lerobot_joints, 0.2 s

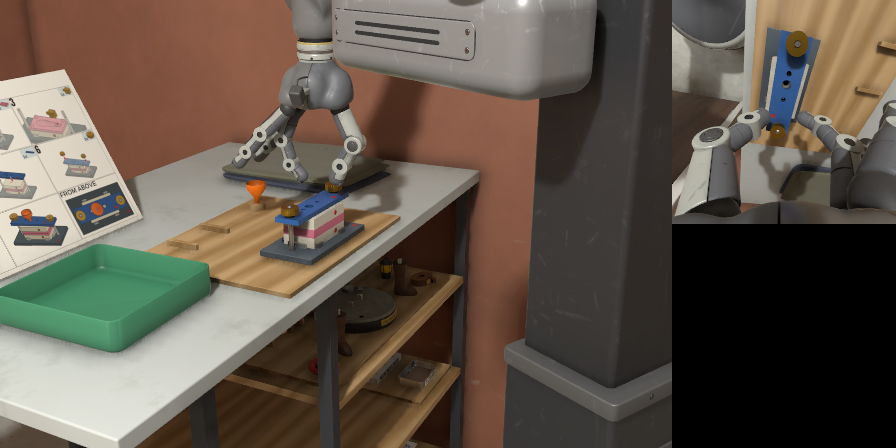R joints 17 51 11 110 -29 23 -30, 552 -58 125, 2 1 -100, 80 59 2, 36, tips 0 -31 176, 30 125 157, 0 29 178, -30 119 162. Torso joints 959. Base. Camera -502 586 470, 79 -51 -33, -55 -84 -3
{"j1.pos": 16.6, "j2.pos": 51.2, "j3.pos": 10.9, "j4.pos": 110.1, "j5.pos": -29.0, "j6.pos": 22.9, "j7.pos": -30.1, "grip.pos": 24, "thumb_x.pos": 0.0, "thumb_y.pos": -31.0, "thumb_z.pos": 175.7, "index_x.pos": 30.3, "index_y.pos": 124.5, "index_z.pos": 156.9, "middle_x.pos": 0.0, "middle_y.pos": 28.7, "middle_z.pos": 178.4, "ring_x.pos": -30.3, "ring_y.pos": 119.4, "ring_z.pos": 161.7, "t1.pos": 958.7, "forward.pos": 0.0, "left.pos": 0.0, "turn_left.pos": 0.0}

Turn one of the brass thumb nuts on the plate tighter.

{"j1.pos": 22.5, "j2.pos": 52.4, "j3.pos": 16.1, "j4.pos": 109.1, "j5.pos": -36.5, "j6.pos": 24.9, "j7.pos": -46.6, "grip.pos": 24, "thumb_x.pos": 0.0, "thumb_y.pos": -30.4, "thumb_z.pos": 175.6, "index_x.pos": 30.3, "index_y.pos": 124.8, "index_z.pos": 156.7, "middle_x.pos": 0.0, "middle_y.pos": 28.0, "middle_z.pos": 178.3, "ring_x.pos": -30.3, "ring_y.pos": 123.0, "ring_z.pos": 158.2, "t1.pos": 958.6, "forward.pos": 0.0, "left.pos": 0.0, "turn_left.pos": 0.0}
